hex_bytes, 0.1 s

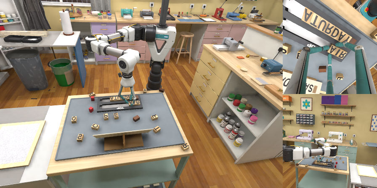R -41 681 747, 5 100 1, 98 -5 18, 32, tips 0 -9 199, 26 15 199, -25 14 200. Base. Camera 721, 4 63 78, 100 -6 0

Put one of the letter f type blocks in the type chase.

7CC8347A8800800800A448007918008438268007C1826801800800800
